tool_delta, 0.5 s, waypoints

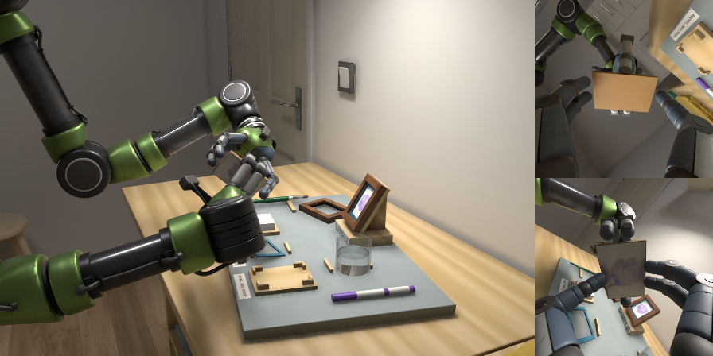R -54 267 853, 18 -23 96, 62 -73 -29, 45, tips 0 -29 129, 12 32 132, -12 32 132. L -53 267 865, -19 21 -96, 76 65 -1, 90, tips 0 54 145, 12 -53 147, -12 -53 147. Base. Camera 1310, -1 30 95, 100 2 0

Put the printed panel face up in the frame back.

R491499471497482513485t500510496i500492498m500492498 L500500471500500500501t500500500i500499500m500499500 B500499500
